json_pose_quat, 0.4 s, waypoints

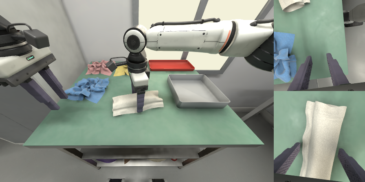R 439 0 31, 0 0 -100, 97 23 0, 100. L 360 269 117, 1 0 -100, -100 0 -1, 38. Base. Head 0 43. Camera 153 0 356, 73 0 -68, 0 -100 0
{"right": {"position": [0.439, 0.000, 0.031], "rotation": [0.002, 0.621, 0.784, 0.001], "gripper": 0.100}, "left": {"position": [0.360, 0.269, 0.117], "rotation": [0.001, -0.706, 0.708, -0.002], "gripper": 0.038}, "base": [0.000, 0.000, 0.000], "head": [0.000, 0.749]}

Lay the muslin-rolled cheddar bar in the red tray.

{"right": {"position": [0.446, 0.001, 0.030], "gripper": 0.097}, "left": {"position": [0.360, 0.270, 0.117], "rotation": [0.001, -0.706, 0.708, -0.003]}}
